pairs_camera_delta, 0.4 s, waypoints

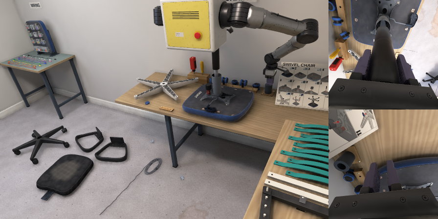R 722 -186 1693, 14 85 51, -54 50 -68, 18. L 337 -422 1633, 14 84 52, -55 50 -66, 48. Base. Camera 1640, -14 -84 -52

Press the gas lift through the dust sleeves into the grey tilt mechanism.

R: position x=+0 y=+0 z=+0 | L: position x=+0 y=+2 z=+1 rotation rx=+0.0 ry=-0.2 rz=+0.2 grip=-10 | base forward=+0 left=+0 turn_left=+0.0
